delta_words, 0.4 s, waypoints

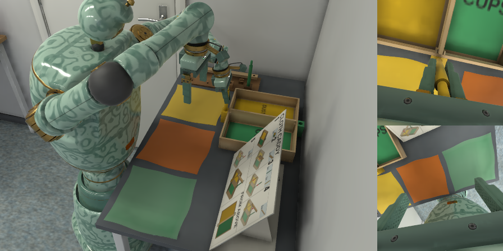R 20 573 813, 0 100 0, -39 0 -92, 110. L 161 854 1130, 23 97 -7, -28 0 -96, 15. Base. Camera 971, 0 66 75, 100 0 0

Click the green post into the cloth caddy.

R right 0 L right 0 tipleft 1 open 21 B500500500
